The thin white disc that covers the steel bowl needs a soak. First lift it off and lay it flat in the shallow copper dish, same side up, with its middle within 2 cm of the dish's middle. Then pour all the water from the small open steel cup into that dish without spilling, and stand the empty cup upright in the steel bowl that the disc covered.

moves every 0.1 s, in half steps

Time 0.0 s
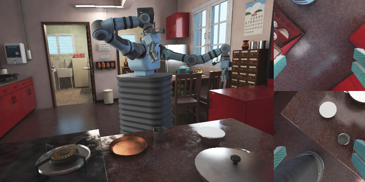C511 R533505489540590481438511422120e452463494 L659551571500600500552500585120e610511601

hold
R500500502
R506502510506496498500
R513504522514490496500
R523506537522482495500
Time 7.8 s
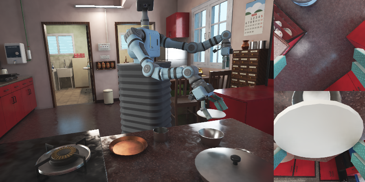C511 R587568438541582459576494565119e520520503 L659528571500600500552500585120e610488601

hold
L500496500
hold
R496498500
R488498498500502500500
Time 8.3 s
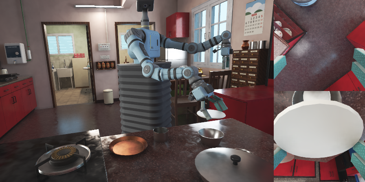C511 R586568438541582459576494565119e519521503 L659528571500600500552500585120e610489601

R476498495500506500500
R454500487500510500500
R434502480500512500500
R415508476500516500500
R403510474500518500500
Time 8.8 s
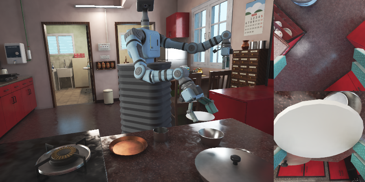C511 R570569433536581455583494555119e507524501 L659528571500600500552500585120e610489601

R397512474500520502500
R395516475502520502500
R392518479500520502500
R394518483500518500500
R394518487500518500500
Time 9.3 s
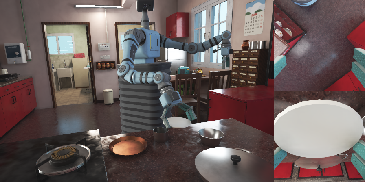C511 R544573428529581450591493541119e484522498 L659528571500600500552500585120e610489601

R394518491500518502500
R394520497500518502500
R396522502500518502500
R394522503500518502500
R396522506502516502500
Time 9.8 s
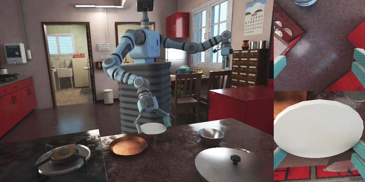C511 R512580428519581445597493524119e462513498 L659528571500600500552500585120e610489601

R394526509502518502500
R398528512500518502500
R404530514500516502500
R416534514500516502500
R448542509
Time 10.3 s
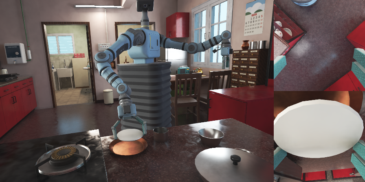C511 R488587431512582444599493511119e451504500 L659528571500600500552500585120e610489601

R478550503500504502500
R496542500
R502528502
R502514502
hold
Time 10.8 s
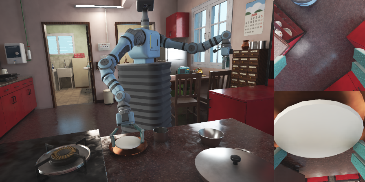C511 R485597431510582443599494509119e455513505 L659528571500600500552500585120e610489601

hold
hold
hold
R502502500
R502506500
R500510500
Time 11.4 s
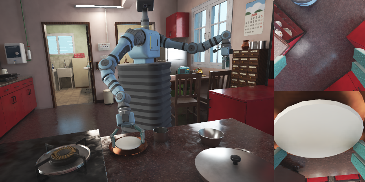C511 R485598431510582443599494509119e455514505 L659528571500600500552500585120e610489601

R498514502
R500512502
R500508500
hold
R500500500500500500510
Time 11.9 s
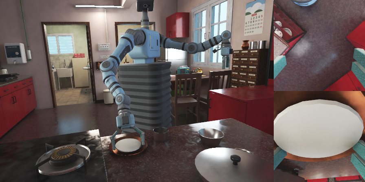C511 R485600431510582443599494509119e457516506 L659528571500600500552500585120e610489601

hold
hold
hold
hold
hold
R500488500
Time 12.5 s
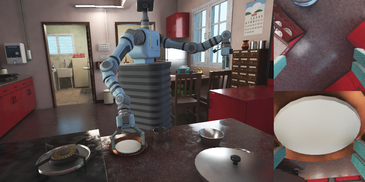C511 R485600431510582443599494509120e457516506 L659528571500600500552500585120e610489601

R500474500
R500452500
R504434502
R532432505502496498500
R564440508502494498500
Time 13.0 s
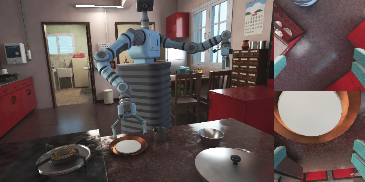C511 R488587431511582444599493510120e450503500 L659528571500600500552500585120e610489601

R584450518500492498500
R593460530500490498500
R595468546500490496500
R589476562502490496500
R580484574502490496500
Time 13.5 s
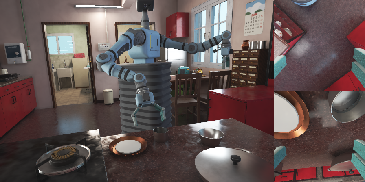C511 R513576443517582445598492518120e453506499 L659528571500600500552500585120e610489601

R572492578500490496480
R556510567500492496500
R539530547502494498500
R519534524
R508528508
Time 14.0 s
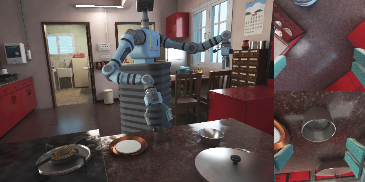C511 R524581456520582446597491523100e459522511 L659528571500600500552500585120e610489601

R500516502
hold
hold
hold
R500506500
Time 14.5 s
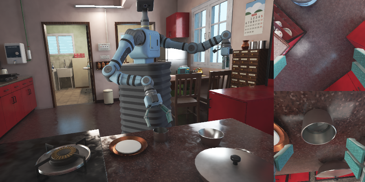C511 R524583456521582446597490523100e459523513 L659528571500600500552500585120e610489601

R502514496
R502522494
R502526494
R502524494
R502516496
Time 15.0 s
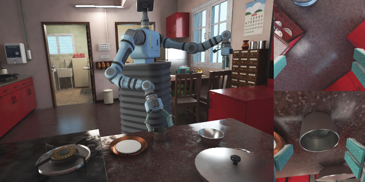C511 R525589455521582447597490523100e462526515 L659528571500600500552500585120e610489601

R500508500
hold
hold
R500500500500500500462
hold
hold
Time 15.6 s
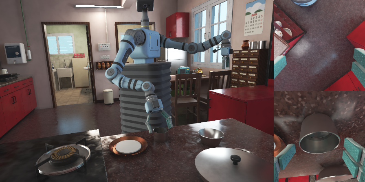C511 R525589455521582447597490523093e463527515 L659528571500600500552500585120e610489601

hold
hold
hold
hold
hold
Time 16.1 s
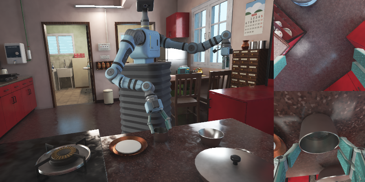C511 R525589455521582447597490523075e463527515 L659528571500600500552500585120e610489601

R500492500
R500482498
R498466498
R498452494500498500500
R491454470498492500500
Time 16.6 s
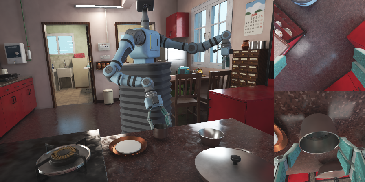C511 R525584454521582447597490523075e460522511 L659528571500600500552500585120e610489601

R479462445500486500500
R470470425500482500500 L500500500
R462474415500478500500
R452478415500476500500
R444482419498476502500
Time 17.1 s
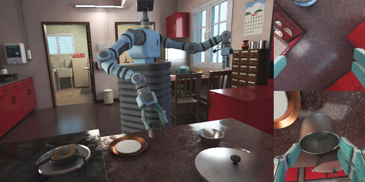C511 R516575435531582453591489541074e455502495 L659528571500600500552500585120e610489601

R434484426498474502500
R425488440498474502500
R417494456498472502500
R411498472498470502500
R412502502498468500500
